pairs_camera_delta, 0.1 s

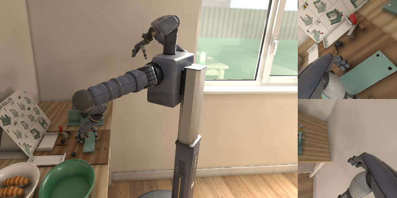R -73 -326 1795, -4 94 34, -86 -20 46, 96, tips 15 -12 123, 21 106 124, 4 106 125, -13 107 122, -28 104 102. L -353 239 1355, 9 93 36, 98 -14 11, 72, tips 16 0 124, 24 -88 125, 6 -87 125, -10 -40 63, -22 -40 56. Base. Camera 731, 4 -94 -34

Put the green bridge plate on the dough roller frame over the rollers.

R: position x=+0 y=+0 z=+0 thumb thumb_x=+0 thumb_y=+0 thumb_z=+0 | L: position x=+1 y=+0 z=+0 grip=-3 thumb thumb_x=-1 thumb_y=-4 thumb_z=+0 index index_x=+0 index_y=+0 index_z=+0 middle middle_x=+0 middle_y=-2 middle_z=+0 ring ring_x=+0 ring_y=+0 ring_z=+2 little little_x=+0 little_y=+0 little_z=+2 | base forward=+0 left=+0 turn_left=+0.0
